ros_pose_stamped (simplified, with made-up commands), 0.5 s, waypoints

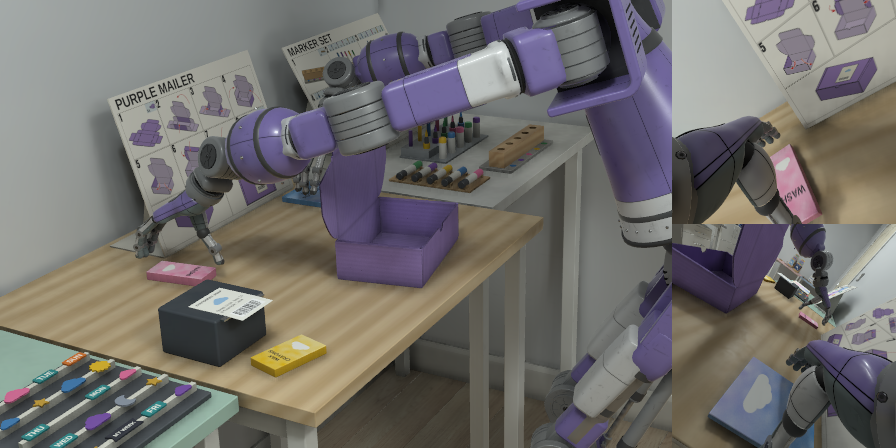R 598 -234 817, 1 6 -100, 19 98 6, 96, tips 15 -18 120, 21 111 121, 4 112 122, -13 113 118. L 716 190 817, 3 0 -100, -100 8 -3, 96, tips 15 23 117, 21 -117 118, 4 -117 119, -13 -118 115. Base. Camera -142 1793 1548, 31 -88 -36, -95 -32 -5
right_pose: {position: {x: 0.5983, y: -0.2342, z: 0.8171}, orientation: {x: 0.093, y: 0.995, z: 0.030, w: 0.001}}
right_gripper: {position: 0.0960}
right_thumb: {thumb_x: 0.0152, thumb_y: -0.0176, thumb_z: 0.1199}
right_index: {index_x: 0.0211, index_y: 0.1115, index_z: 0.1212}
right_middle: {middle_x: 0.0037, middle_y: 0.1116, middle_z: 0.1220}
right_ring: {ring_x: -0.0127, ring_y: 0.1127, ring_z: 0.1183}
left_pose: {position: {x: 0.7159, y: 0.1898, z: 0.8169}, orientation: {x: -0.680, y: 0.733, z: -0.010, w: 0.009}}
left_gripper: {position: 0.0960}
left_thumb: {thumb_x: 0.0153, thumb_y: 0.0228, thumb_z: 0.1166}
left_index: {index_x: 0.0210, index_y: -0.1170, index_z: 0.1177}
left_middle: {middle_x: 0.0039, middle_y: -0.1172, middle_z: 0.1186}
left_ring: {ring_x: -0.0125, ring_y: -0.1176, ring_z: 0.1149}
base: {forward: 0.0000, left: 0.0000, turn_left: 0.000}

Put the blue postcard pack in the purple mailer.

right_pose: {position: {x: 0.5985, y: -0.2343, z: 0.7890}, orientation: {x: 0.093, y: 0.995, z: 0.029, w: 0.001}}
right_thumb: {thumb_x: 0.0152, thumb_y: -0.0176, thumb_z: 0.1196}
right_index: {index_x: 0.0210, index_y: 0.1117, index_z: 0.1210}
right_middle: {middle_x: 0.0037, middle_y: 0.1120, middle_z: 0.1221}
right_ring: {ring_x: -0.0127, ring_y: 0.1126, ring_z: 0.1183}
left_pose: {position: {x: 0.7161, y: 0.1891, z: 0.7908}, orientation: {x: -0.679, y: 0.734, z: -0.011, w: 0.010}}
left_thumb: {thumb_x: 0.0154, thumb_y: 0.0236, thumb_z: 0.1163}
left_index: {index_x: 0.0209, index_y: -0.1175, index_z: 0.1174}
left_middle: {middle_x: 0.0039, middle_y: -0.1173, middle_z: 0.1184}
left_ring: {ring_x: -0.0126, ring_y: -0.1181, ring_z: 0.1144}
base: {forward: 0.0001, left: 0.0001, turn_left: 0.000}
